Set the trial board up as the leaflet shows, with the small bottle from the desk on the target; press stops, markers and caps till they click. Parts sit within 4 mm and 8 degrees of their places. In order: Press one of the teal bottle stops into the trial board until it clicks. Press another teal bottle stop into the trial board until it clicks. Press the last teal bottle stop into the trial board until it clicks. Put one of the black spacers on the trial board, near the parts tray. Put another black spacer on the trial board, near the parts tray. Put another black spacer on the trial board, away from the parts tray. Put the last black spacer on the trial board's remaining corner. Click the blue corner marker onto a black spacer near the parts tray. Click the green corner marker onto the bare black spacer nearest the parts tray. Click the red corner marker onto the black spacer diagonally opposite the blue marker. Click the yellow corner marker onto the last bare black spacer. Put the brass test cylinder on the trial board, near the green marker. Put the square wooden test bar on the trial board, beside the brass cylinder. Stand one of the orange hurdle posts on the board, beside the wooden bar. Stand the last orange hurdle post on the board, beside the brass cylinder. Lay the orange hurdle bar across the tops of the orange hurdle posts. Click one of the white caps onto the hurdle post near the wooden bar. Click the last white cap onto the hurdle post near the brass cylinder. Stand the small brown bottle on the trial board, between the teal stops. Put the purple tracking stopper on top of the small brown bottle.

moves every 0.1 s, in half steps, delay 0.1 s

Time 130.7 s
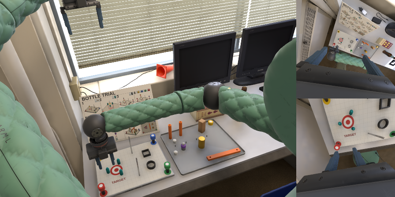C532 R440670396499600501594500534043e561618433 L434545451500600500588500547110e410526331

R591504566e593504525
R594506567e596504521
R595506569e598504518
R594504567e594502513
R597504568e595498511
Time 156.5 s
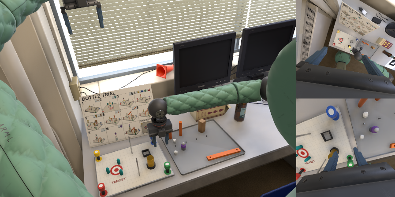C532 R500683436499600501596500526048e627619440 L435545451500600500588500547110e410526331

R584490565499480498500e572482491
R584490565500480500497e572482488
R585488567500480500500
R587488566502480499500
R584488565502480499500
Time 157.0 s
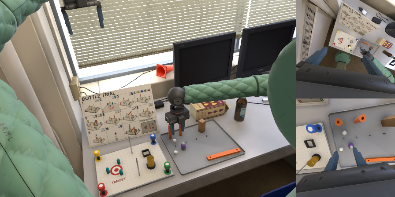C532 R523681453499600500590500543045e648613436 L435545451500600500588500547110e410526331

R584488565500480500500
R584488565500480500500e550484484
R583488563502482499500e544484485
R584492565502482499500e539488485
R581498564500484500500e533494486
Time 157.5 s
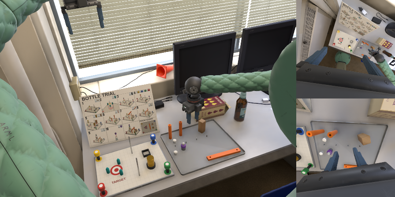C532 R543680469499600501582500557045e662609431 L435545451500600500588500547110e410526331

R570512554500486500500e525502487
R553528538e510512493
R527534518502496499500e496514500
R511524508
R500512500
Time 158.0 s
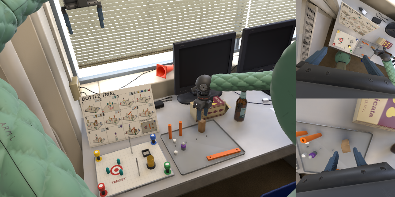C532 R557685480499600500577500564045e671608427 L435545451500600500588500547110e410526331

hold
R500498496
hold
hold
R499504498
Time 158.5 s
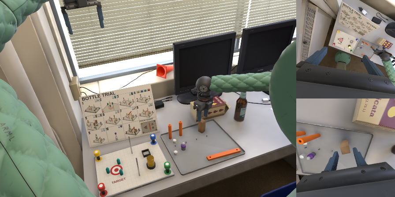C532 R557687480499600501577500564045e671609427 L435545451500600500588500547110e410526331

R498516496
R498528496
R501536497
R501532497500500500500
R499524498
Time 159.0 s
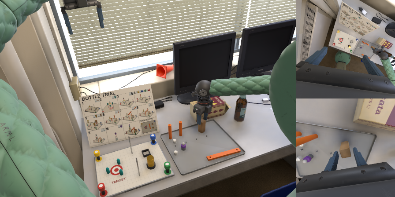C532 R557694480500600501577500564045e670611427 L435545451500600500588500547110e410526331

R499510498
hold
hold
R498496496500500500472
hold
hold
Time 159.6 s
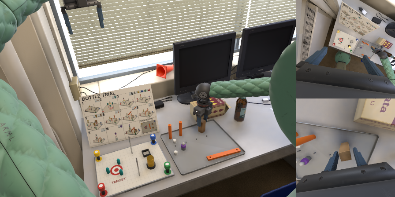C532 R557696480500600500577500564045e669613427 L435545451500600500588500547110e410526331

hold
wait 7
R498494496
hold
hold
R499494498
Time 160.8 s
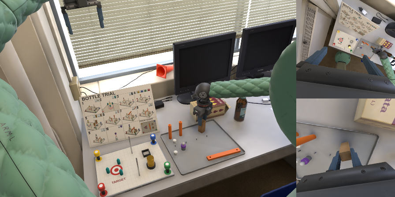C532 R557696480500600500577500564029e669613427 L435545451500600500588500547110e410526331

R498482496
R496466493
R487446478500502500500
R473434460500504500500e481486512
R454436440500506500500e474488515
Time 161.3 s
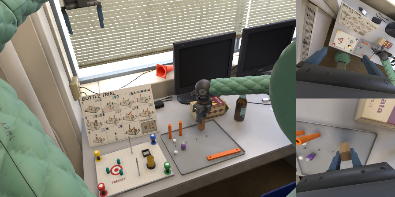C532 R555689477499600500578500563029e670611427 L435545451500600500588500547110e410526331

R444452428500508500500e462496519
R435468419499510498500e453508522
R428476420500512500500e443510524
R425486426500514500500e435514526
R420488430500514500500e430518526
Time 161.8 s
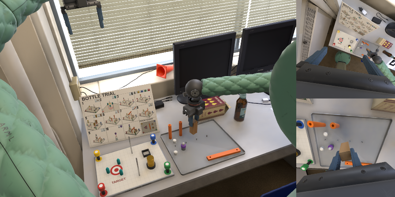C532 R539679459500600501583500556029e663609431 L434545451500600500588500547110e410526331

R412490432500514500500e418520528
R410492440500514500500e411520527
R403492450498514501500e403520526
R400492461498514501500e398518524
R395492470501514502500
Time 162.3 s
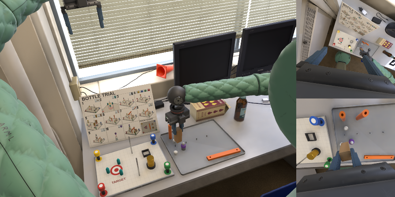C532 R516678444500600500589500545029e644613437 L435545451500600500588500547110e410526331

R394492477501512502500
R394496484500512500500
R394500490500512500500e384514509
R399512495501510502500e390514504
R407524497501508502500
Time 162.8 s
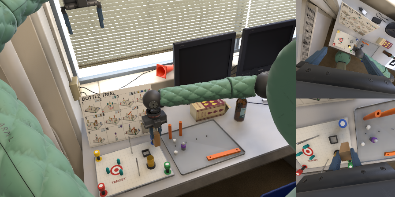C532 R486678440500600500594500534029e612616441 L434545451500600500588500547110e410526331

R430536499
R457544499503504501500
R485534501
R497520499
R504508498
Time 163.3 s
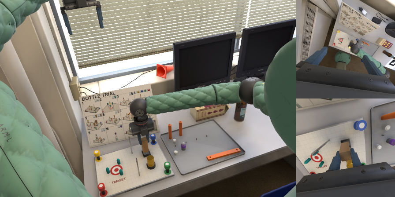C532 R475688441499600501595500531029e601621440 L434545451500600500588500547110e410526331

hold
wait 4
R502496499
hold
hold
hold
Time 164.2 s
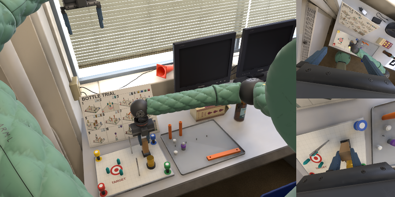C532 R475688441499600501595500531029e602622440 L434545451500600500588500547110e410526331

R502500499
R504504498
R504508498
R502508499
R502508499
R501508497
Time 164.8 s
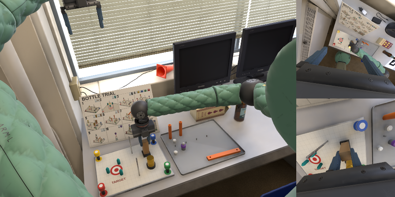C532 R475691441499600501595500531029e602623440 L434545451500600500588500547110e410526331

R501508497
R499508498
R500508500
R502508499
R502506499
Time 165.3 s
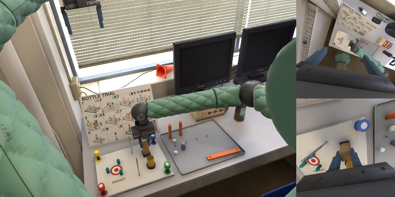C532 R475694441499600501595500531029e602624439 L434545451500600500588500547110e410526331

hold
hold
hold
R502498499
hold
hold
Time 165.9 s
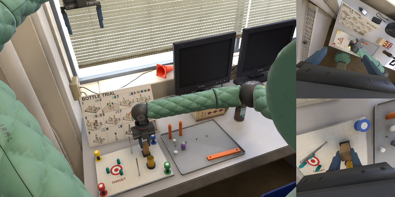C532 R475694441499600500595500531029e602625439 L434545451500600500588500547110e410526331

hold
R501496497
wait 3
R502496499500500500514
hold
hold
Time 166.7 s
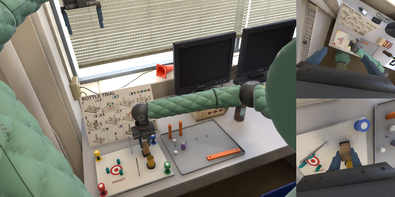C532 R475694441499600501595500531029e602625439 L434545451500600500588500547110e410526331

hold
hold
R501484497
R502468499
R510444506
